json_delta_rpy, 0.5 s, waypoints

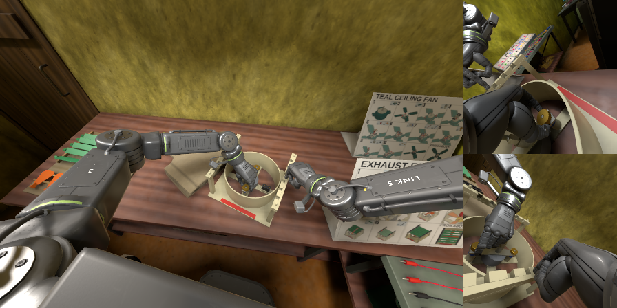R 467 -92 947, 30 18 -94, 82 45 35, 0, tips 18 37 68, 14 43 105, 5 37 63, -9 34 55, -19 32 50. L 449 44 861, -2 -5 -100, 42 91 -6, 14, tips 10 -23 104, 12 -61 105, 5 -37 56, -8 -33 51, -18 -33 45. Base. Head 14 49. Camera 127 20 1415, 64 16 -75, 24 -97 0

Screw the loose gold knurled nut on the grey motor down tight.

{"right": {"position": {"x": 0.6, "y": -1.2, "z": -7.9}, "rotation": {"roll": -0.6, "pitch": 0.8, "yaw": -0.1}, "thumb": {"thumb_x": 0.0, "thumb_y": 0.2, "thumb_z": 0.8}, "index": {"index_x": 0.1, "index_y": 0.2, "index_z": -0.2}, "middle": {"middle_x": 0.1, "middle_y": 0.1, "middle_z": 0.4}, "ring": {"ring_x": 0.2, "ring_y": -0.1, "ring_z": 0.7}, "little": {"little_x": -0.3, "little_y": 0.0, "little_z": 0.6}}, "left": {"rotation": {"roll": 0.1, "pitch": 0.1, "yaw": 4.5}, "grip": 0.23, "thumb": {"thumb_x": 1.5, "thumb_y": 5.1, "thumb_z": 0.0}, "index": {"index_x": 0.3, "index_y": -1.9, "index_z": 0.0}, "middle": {"middle_x": 0.0, "middle_y": 0.0, "middle_z": 4.0}, "ring": {"ring_x": 0.0, "ring_y": 0.1, "ring_z": 3.0}, "little": {"little_x": 0.0, "little_y": 0.0, "little_z": 1.2}}, "base": {"forward": 0.1, "left": 0.3, "turn_left": 0.0}}
